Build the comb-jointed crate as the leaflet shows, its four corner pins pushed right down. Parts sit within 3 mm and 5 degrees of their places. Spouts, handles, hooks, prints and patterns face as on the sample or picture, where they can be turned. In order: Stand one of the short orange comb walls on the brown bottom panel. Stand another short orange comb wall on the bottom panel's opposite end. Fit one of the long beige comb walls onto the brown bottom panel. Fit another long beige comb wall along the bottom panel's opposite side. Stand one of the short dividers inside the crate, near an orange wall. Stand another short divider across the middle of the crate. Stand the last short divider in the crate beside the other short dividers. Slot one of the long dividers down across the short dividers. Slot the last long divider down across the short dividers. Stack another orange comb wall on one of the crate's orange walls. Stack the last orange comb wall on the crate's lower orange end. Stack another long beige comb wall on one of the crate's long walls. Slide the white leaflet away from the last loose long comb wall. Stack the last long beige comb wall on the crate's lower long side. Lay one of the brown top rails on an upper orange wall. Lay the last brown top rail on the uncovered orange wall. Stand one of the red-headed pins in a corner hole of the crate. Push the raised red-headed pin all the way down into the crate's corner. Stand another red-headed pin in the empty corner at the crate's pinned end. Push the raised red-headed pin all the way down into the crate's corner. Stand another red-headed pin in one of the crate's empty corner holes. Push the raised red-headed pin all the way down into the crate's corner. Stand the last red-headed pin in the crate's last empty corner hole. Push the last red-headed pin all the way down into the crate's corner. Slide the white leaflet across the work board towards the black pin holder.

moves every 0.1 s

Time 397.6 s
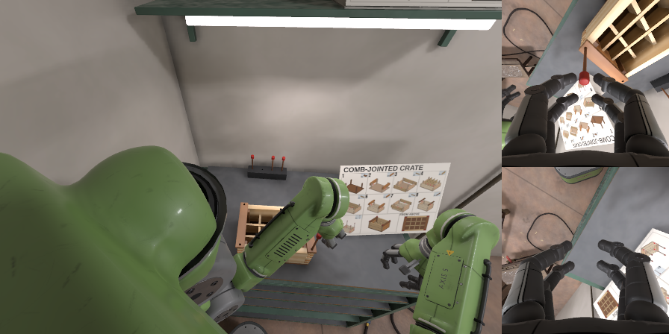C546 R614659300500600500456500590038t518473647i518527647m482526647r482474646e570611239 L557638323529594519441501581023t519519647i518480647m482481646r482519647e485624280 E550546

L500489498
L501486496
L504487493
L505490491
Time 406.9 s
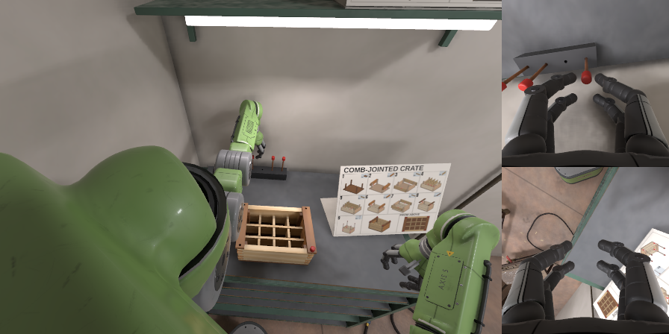C546 R613659300500600500456500590038t518473647i518527647m482526647r482474646e570611238 L508662436505599514404502526026t518521647i518479647m482479646r482521647e492599350 E550546

L499499498
Lt500494500i500505500m500505500r500495500
Lt500494500i500505500m500505500r500495500
Lt500494500i500505500m500505500r500495500
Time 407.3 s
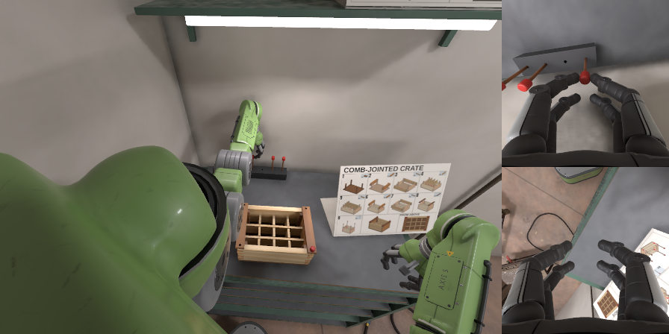C546 R613659300500600500456500590038t518473647i518527647m482526647r482474646e570611238 L508662436505599514404502526014t518514647i518484647m482485647r482515647e492599350 E550546

Lt500499499i500501500m500505500r500495500
Lt500500499m500505500r500495500
Lm500505500r500495500
Lm500505500r500495500
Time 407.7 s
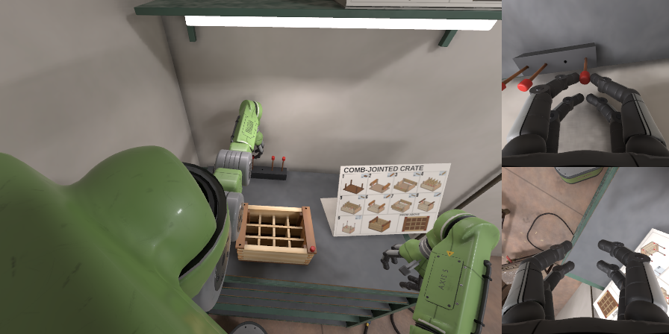C546 R613659300500600500456500590038t518473647i518527647m482526647r482474646e570611238 L508662436505599514404502526013t518514647i518484647m482492647r482509647e492599350 E550546

Lm500505500r500495500
Lt500493497i500511496m500508496r500492496
Lt500486494i500520491m500517490r500483490
Lt500481491i500527486m500523485r500476485
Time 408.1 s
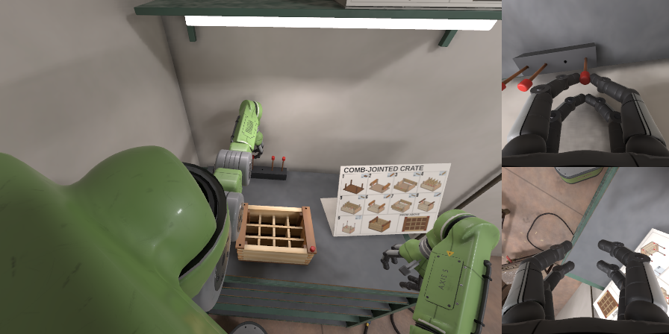C546 R613659300500600500456500590038t518473647i518527647m482526647r482474646e570611238 L508662436505599514404502526010t518512646i518486646m482495645r482505646e492599350 E550546

Li500526487
Lm500522487
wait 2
L499492498
L499483498
L500471498
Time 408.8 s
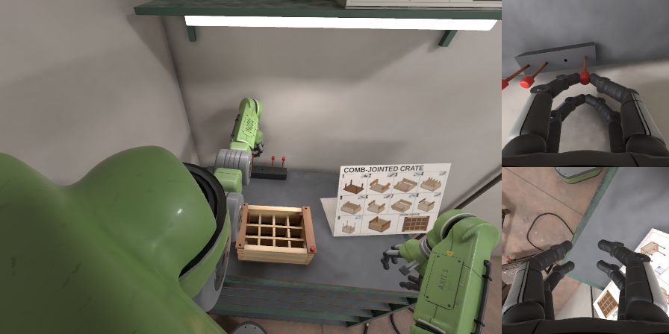C546 R613659300500600500456500590038t518473647i518527647m482526647r482474646e570611237 L508659436506599514403502526009t518511646i518486646m482495645r482505645e492599350 E550546

L501461495
L509457485500502500500
L517461473500504501500
L525471462500505501500
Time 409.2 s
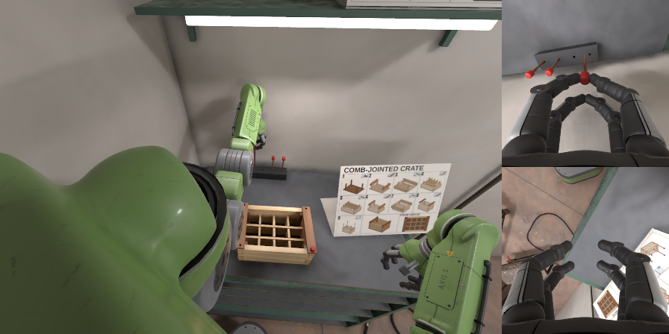C546 R614659300500600500456500590038t518473647i518527647m482526647r482474646e570611237 L511643431506599515404501529009t518511646i518486646m482495645r482505645e493597346 E550546

L531481455499505500500
L533488453498506500500
L533490453499506500500
L533491452499506500500
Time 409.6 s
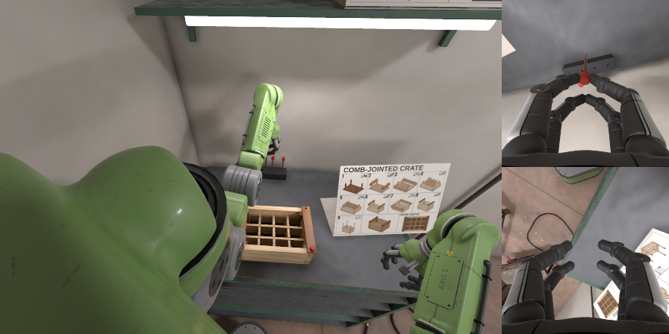C546 R613659300500600500456500590038t518473647i518527647m482526647r482474646e570611238 L524637412507599515407501536009t518511646i518486646m482495645r482505645e498602334 E550546

L533491452498506500500
L533490452498506500500
L533490452499506500500
L533490452499506500500
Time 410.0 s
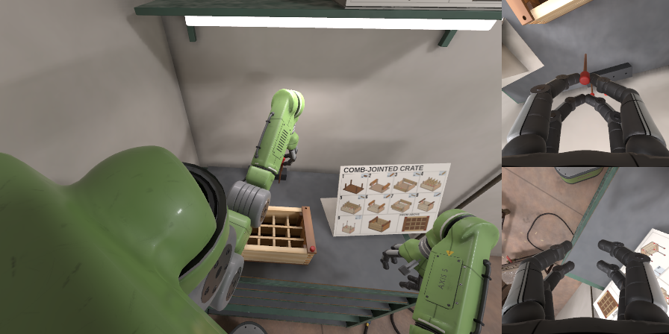C546 R613659300500600500456500590038t518473647i518527647m482526647r482474646e570611238 L538633393508599514410501544009t518511646i518486646m482495645r482505645e502604322 E550546

L533490452499506501500
L533491452499507501500
L533492453499506500500
L530494456498506500500
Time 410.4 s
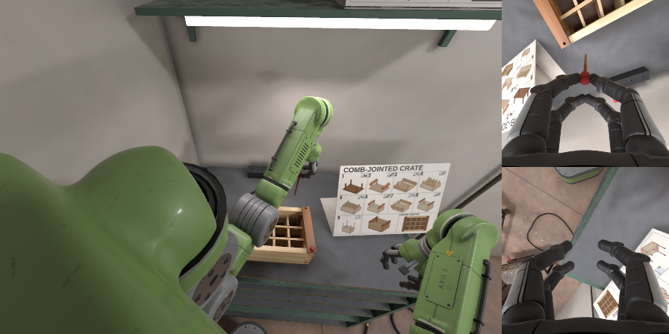C546 R613659300500600500456500590038t518473647i518527647m482526647r482474646e570611238 L550629376508599513414501551009t518511646i518486646m482495645r482505645e505603311 E550546

L525498462498505500500
Re501501501 L517504473499503500500e502497487
L510507484500502500500
L504505493
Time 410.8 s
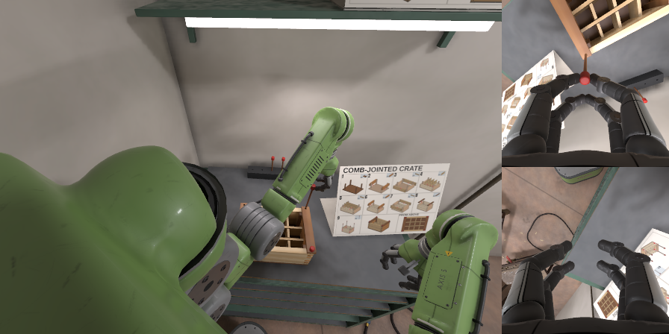C546 R613660300500600500456500590038t518473647i518527647m482526647r482474646e569612238 L559630362509599512417501556009t518511646i518486646m482495645r482505645e506603305 E550546

hold
hold
hold
hold
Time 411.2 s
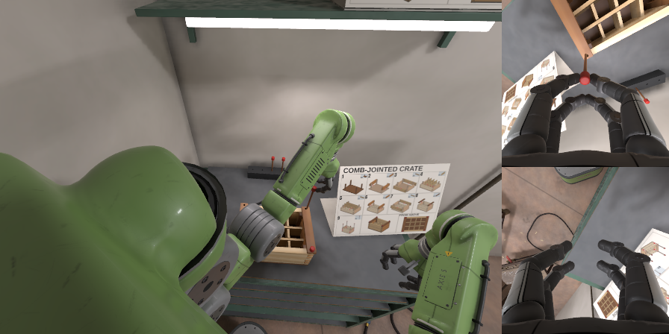C546 R613660300500600500456500590038t518473647i518527647m482526647r482474646e570612238 L560631362509599511417501556009t518511646i518486646m482495645r482505645e506604305 E550546

hold
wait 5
L500501502
L500503506
L500503505
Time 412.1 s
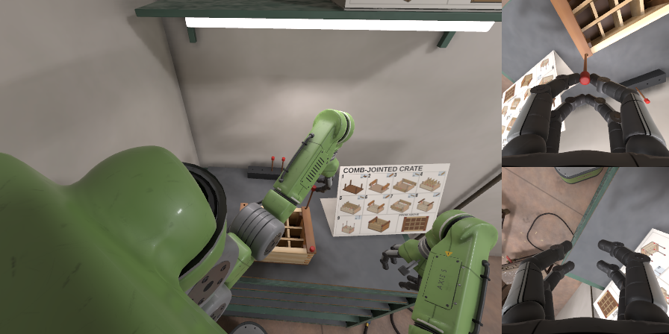C546 R613660300500600500456500590038t518473647i518527647m482526647r482474646e570612238 L560632363509599511417501556009t518511646i518486646m482495645r482505645e507604306 E550546

L500503502
L500503500
L499503499
L499503498
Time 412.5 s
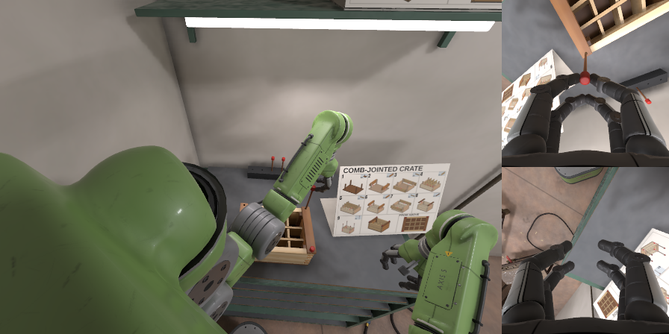C546 R613660300500600500456500590038t518473647i518527647m482526647r482474646e569612238 L560633364509599511417501556009t518511646i518486646m482495645r482505645e507605306 E550546

L499504498
L499505499
L499506499
L500508499
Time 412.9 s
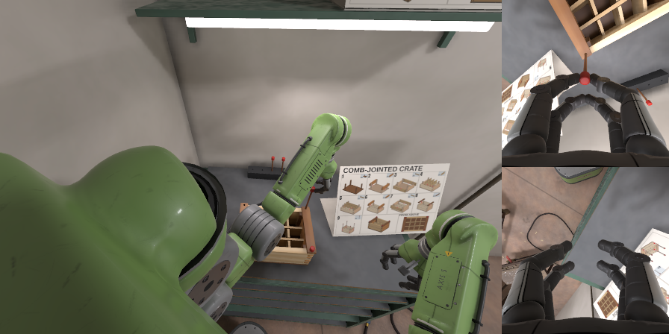C546 R613660300500600500456500590038t518473647i518527647m482526647r482474646e570612238 L560635364509599511417501556009t518511646i518486646m482495645r482505645e507607306 E550546

L500509499
L500510499
L499510499
L499509498
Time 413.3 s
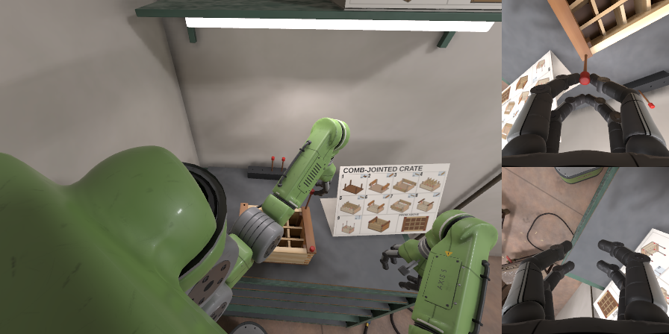C546 R613660300500600500456500590038t518473647i518527647m482526647r482474646e570612238 L560639364509599511417501556009t518511646i518486646m482495645r482505645e507609306 E550546

L499507498
hold
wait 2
Lt500491496i500513495m500512494r500488494
Lt500501500i500501500m500501500r500499500
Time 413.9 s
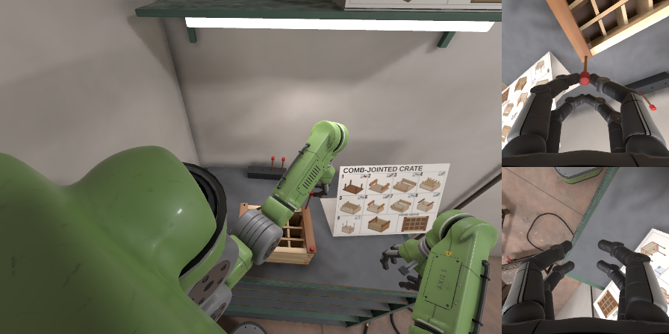C546 R613660300500600500456500590038t518473647i518527647m482526647r482474646e570612238 L560640364509599511417501556009t518511646i518486646m482495645r482505645e506611306 E550546

Li500499500m500499500r500501500
Lt500501500i500499500m500499500r500501500
Lt500501499i500498499m500499499r500502499
Lt500502500i500498500m500498500
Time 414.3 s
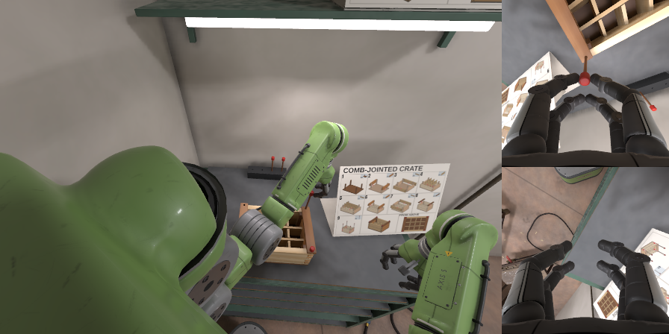C546 R613660300500600500456500590038t518473647i518527647m482526647r482474646e570612238 L560641364509599511417501556015t518514646i518483646m482493645r482508646e506611305 E550546

Lt500507500i500494500m500490500r500510500
Lt500505500i500495500m500490501r500510501
Lt500502500i500498500m500491501
Li500502501
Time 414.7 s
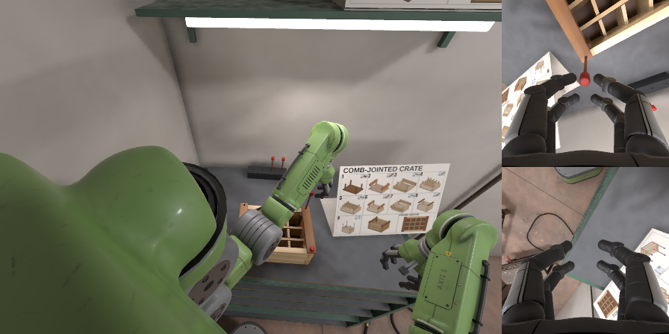C546 R613660300500600500456500590038t518473647i518527647m482526647r482474646e570612238 L560641364509599511417501556024t518519646i518479646m482483646r482517646e506611305 E550546

L500498499i500502500r500502500
L500497499
L499493499t500501500
L499488499
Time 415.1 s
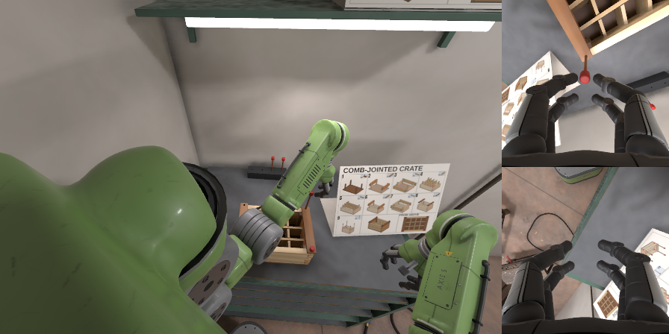C546 R613660300500600500456500590038t518473647i518527647m482526647r482474646e570612238 L560639364509599511417501556022t518519646i518481646m482482646r482519646e506610306 E550546

L497486500
L494486502
L491490504
L491495504
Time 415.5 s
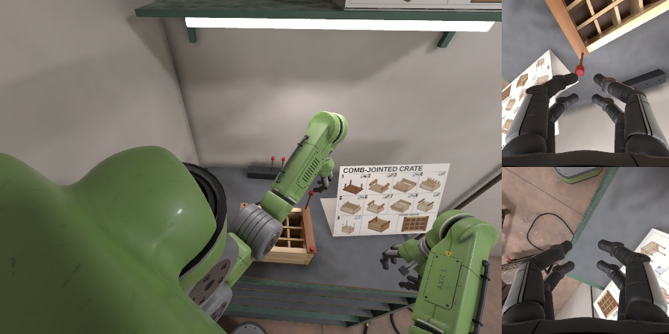C546 R613660300500600500456500590038t518473647i518527647m482526647r482474646e570612238 L558634366509599511417501556022t518519646i518481646m482482646r482519646e506606306 E550546

L493502503
L496506501
L499511499
L500514498
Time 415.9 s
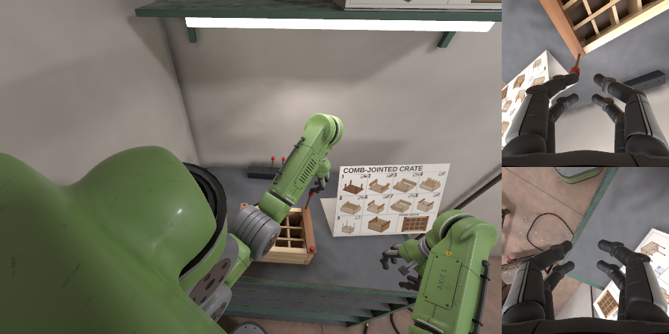C546 R613660300500600500456500590038t518473647i518527647m482526647r482474646e570612238 L556637367509599511417501556021t518519646i518482645m482482646r482519646e505608307 E550546

L499517498i500499501
L499519499
L499519499i500497502
L500517499
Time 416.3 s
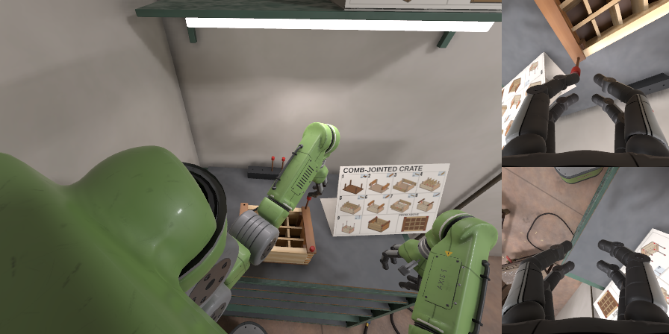C546 R613660300500600500456500590038t518473647i518527647m482526647r482474646e570612239 L556644367509599511417501556020t518519646i518483645m482482646r482519646e505613306 E550546

L500515499i500496502
L499513499i500496502
L499509498i500495502
L499505498
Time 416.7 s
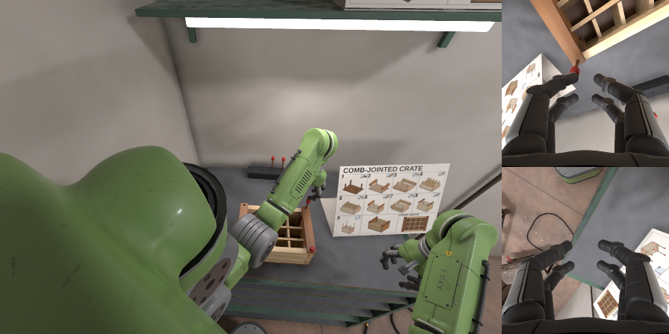C546 R613660300500600500456500590038t518473647i518527647m482526647r482474646e570612238 L556648367509599511417501556022t518519646i518481646m482482646r482519646e504616306 E550546

Li500496502
hold
hold
L500506499
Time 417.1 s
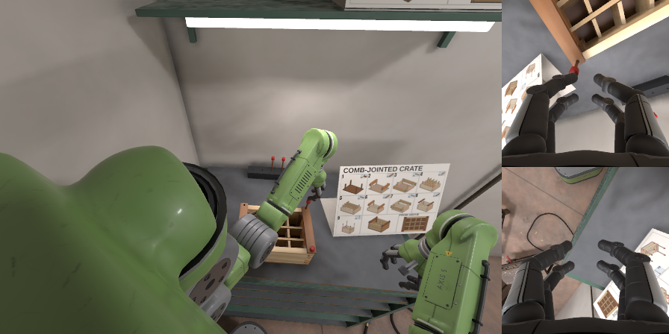C546 R613660300500600500456500590038t518473647i518527647m482526647r482474646e570612238 L556648367509599511417501556023t518519646i518481647m482482646r482519646e504616305 E550546

L500511499
L500515498
L499517498
L499518499
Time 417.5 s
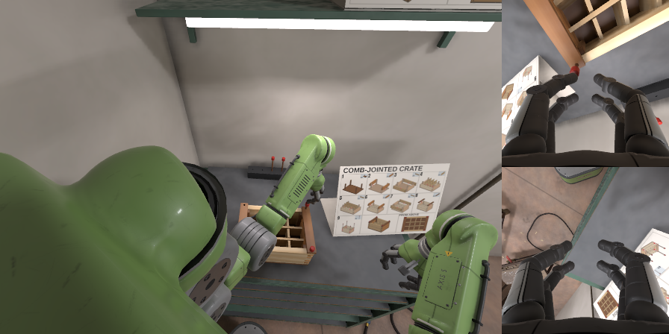C546 R613660300500600500456500590038t518473647i518527647m482526647r482474646e570612238 L556654367509599511417501556023t518519646i518480647m482482646r482519646e504619305 E550546

L499517499
L499515498
L499512498
L500509498
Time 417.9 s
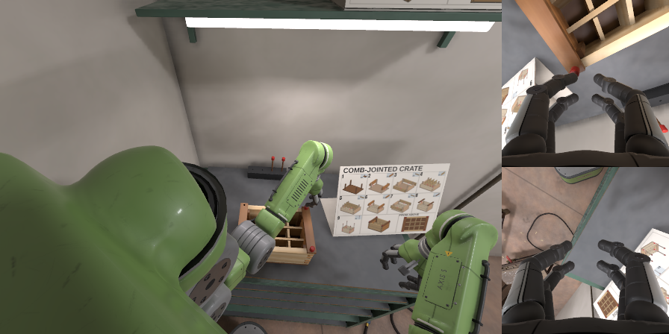C546 R613660300500600500456500590038t518473647i518527647m482526647r482474646e570612238 L556659367509599511417501556023t518519646i518480647m482482646r482519646e503622304 E550546

L500507499i500498500
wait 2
L499504499
Li500497502
L498503499t500502500i500495502m500497500r500502500
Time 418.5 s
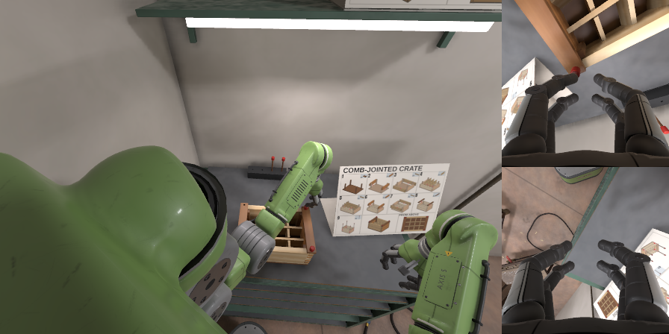C546 R613660300500600500456500590038t518473647i518527647m482526647r482474646e570612239 L557659367509599511417502556022t518519646i518481645m482482646r482519646e503622305 E550546

L497498502501500500500
L496493507i500495502m500498500
L492490520502500499500i500496502
L488489533i500501500
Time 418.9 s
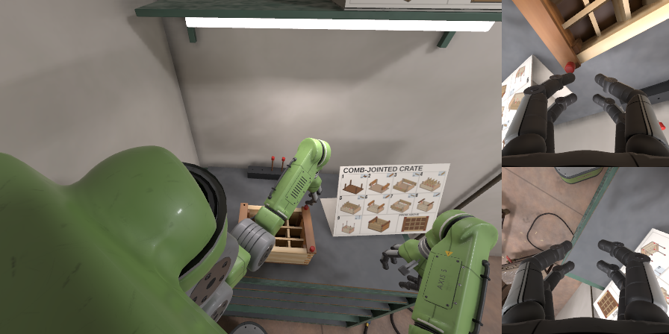C546 R613660300500600500456500590038t518473647i518527647m482526647r482474646e570612238 L555657371510599512417501556029t518521646i518476648m482479646r482521646e503621306 E550546

L483492544502500499500
L481495550503500499500i500503498
L480498552503501498500i500502499
L480498553
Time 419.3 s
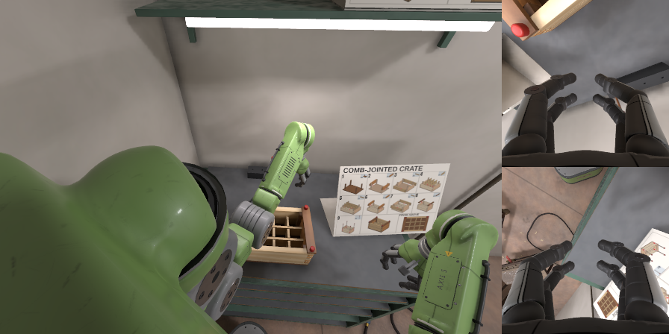C546 R613660300500600500456500590038t518473647i518527647m482526647r482474646e570612238 L548655391512598514418502557026t518521646i518479646m482479646r482521646e504617318 E550546

L480498553503500499500
L480497552504500499500
L480498552504500498500
L481497551503501498500
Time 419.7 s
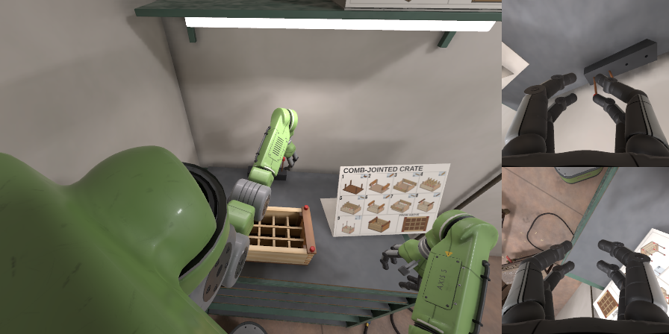C546 R613660300500600500456500590038t518473647i518527647m482526647r482474646e569612238 L540655414513598517418501557026t518521646i518479646m482479646r482521646e503610333 E550546

L483497547503501498500
L485498539503500499500
L490503525
L495506513502500499500
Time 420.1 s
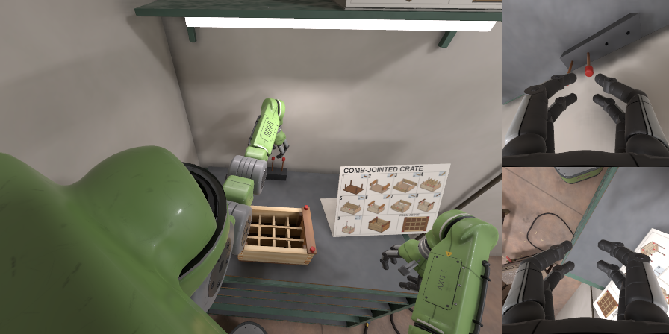C546 R613660300500600500456500590038t518473647i518527647m482526647r482474646e570612237 L534655431515597519418501558026t518521646i518479646m482479646r482521646e501601345 E550546

L499505503
hold
hold
L500499498
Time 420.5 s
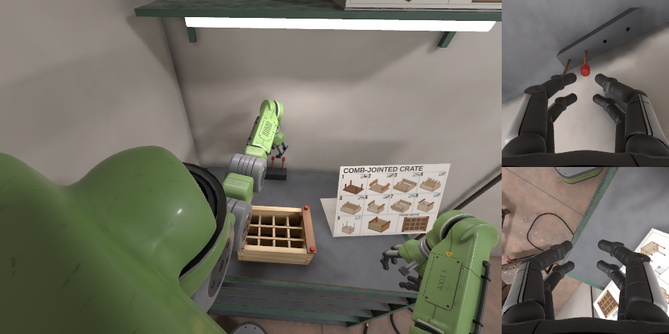C546 R613660300500600500456500590038t518473647i518527647m482526647r482474646e570612238 L533657433516597520418501558026t518521646i518479646m482479646r482521646e501601346 E550546

hold
hold
hold
hold
hold
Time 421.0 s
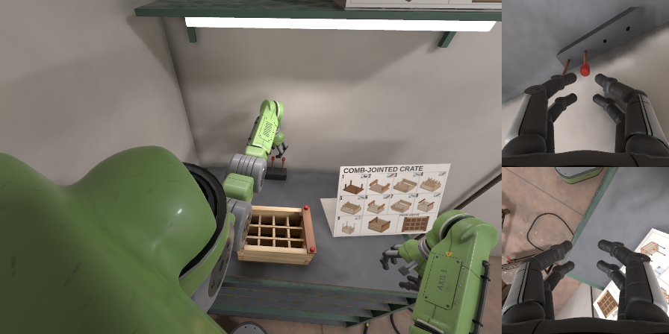C546 R613660300500600500456500590038t518473647i518527647m482526647r482474646e570612238 L533657433516597520418501558026t518521646i518479646m482479646r482521646e501601346 E550546

L500501498
L500504498
L500507497
L500508497500500501500
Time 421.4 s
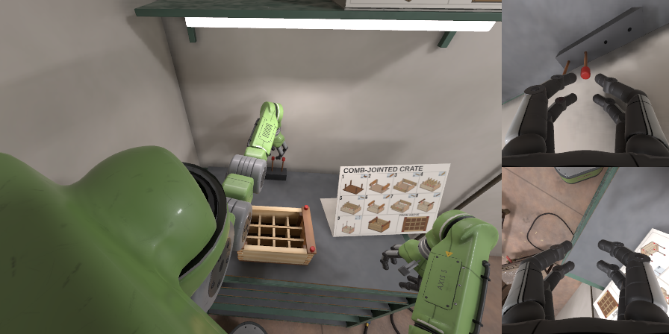C546 R613660300500600500456500590038t518473647i518527647m482526647r482474646e570612238 L533660433516597520418501558026t518521646i518479646m482479646r482521646e501601346 E550546

L500508498
L500505498
hold
L500500497
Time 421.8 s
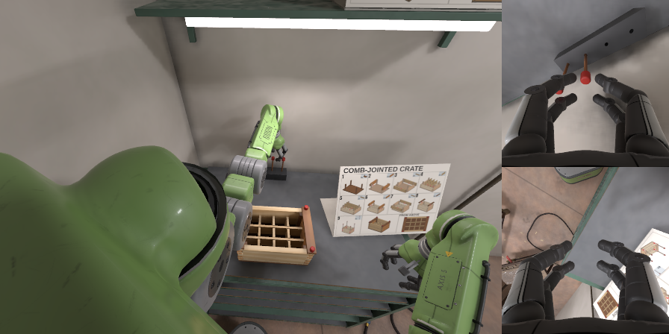C546 R613660300500600500456500590038t518473647i518527647m482526647r482474646e570612238 L534662433515597520418501558026t518521646i518479646m482479646r482521646e501602346 E550546

L500499498
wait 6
Lt500499500i500502500m500502500r500499500
Lt500496500i500505500m500505500r500496500
hold
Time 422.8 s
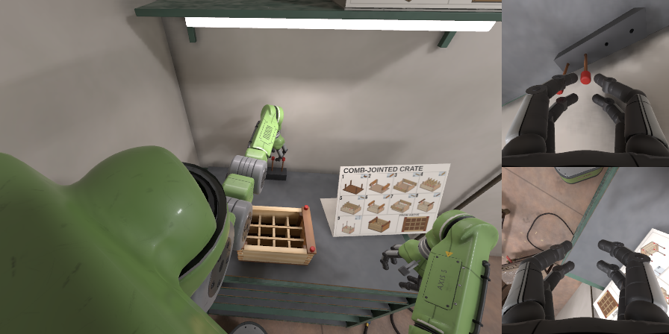C546 R613660300500600500456500590038t518473647i518527647m482526647r482474646e570612238 L534662433515597520418501558021t518519646i518482647m482482647r482519646e501602346 E550546

Lt500496500i500505500m500505500r500496500
Lt500496500i500505500m500505500r500496500
Lt500496500i500505500m500505500r500496500
Lt500496500i500505500m500505500r500496500
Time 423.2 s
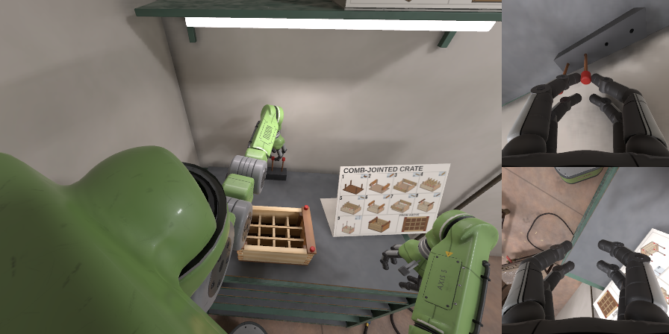C546 R613660300500600500456500590038t518473647i518527647m482526647r482474646e570612238 L534662433515597520418501558013t518515646i518486647m482487647r482515646e501602346 E550546

Lt500501500i500500499m500505500r500496500
L500499498i500500499m500505500r500496500
Lm500505500r500496500
Lm500505500r500496500
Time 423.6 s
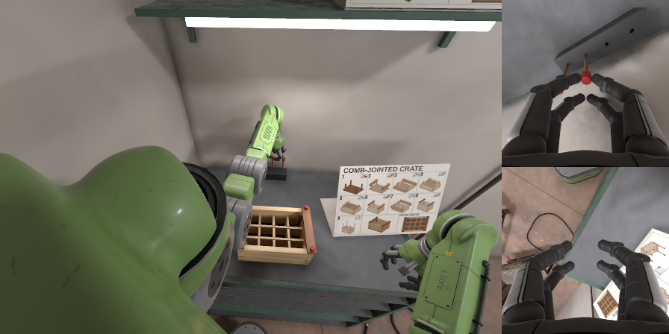C546 R613660300500600500456500590038t518473647i518527647m482526647r482474646e570612238 L534662433515597520418501558014t518516646i518486646m482493647r482510646e501602346 E550546

Lr500496500
Lr500495500
Lt500497499i500504499m500505498r500496498
Lt500490496i500514494m500515492r500486493
Lt500483493i500523489m500524486r500478487
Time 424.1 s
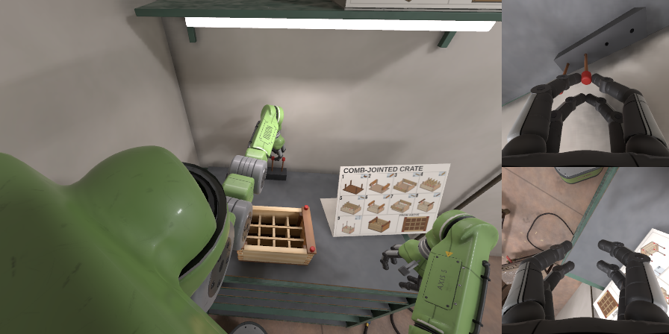C546 R613660300500600500456500590038t518473647i518527647m482526647r482474646e570612238 L534662433515597520418501558013t518515646i518487646m482495647r482507647e501602346 E550546

Lt500482492i500525487m500526484r500476485
Li500524488m500525485r500476486
Lt500484493
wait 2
R502498493 L500492498
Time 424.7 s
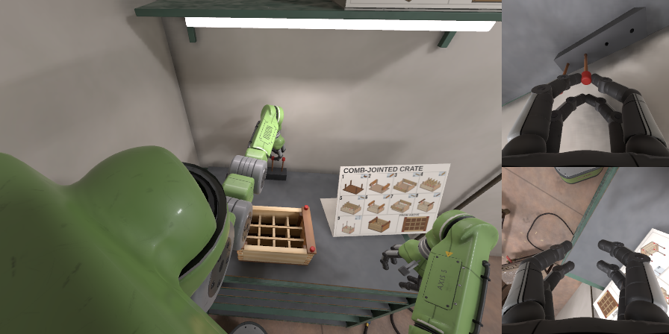C546 R613660300500600500456500590038t518473647i518527647m482526647r482474646e570612238 L534662433515597520418501558009t518514646i518488645m482496646r482506645e501602346 E550546

R504496487500501500500 L500483498
R508493477500503500500 L500471498
R511491468500504500500 L501463495
R514489460500505500500 L506460486500505500500
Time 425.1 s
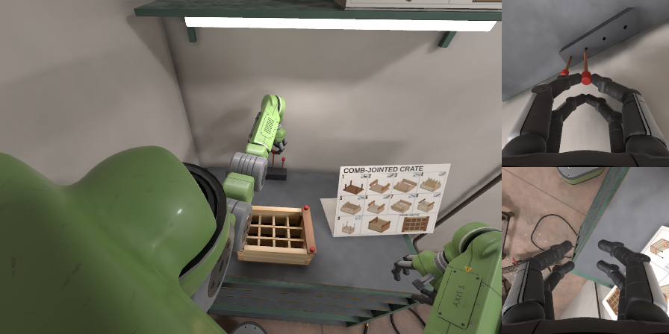C546 R617657289500600500459500591038t518473647i518527647m482526647r482474646e569612232 L534650432515597520419501558009t518514646i518488645m482496646r482506645e501599346 E550546

R516488456500505500500 L512465475500511500500
R516488458500505500500 L519480464500515500500
R514490464500505500500 L524495457499518500500
R510493474 L528503453499517500500
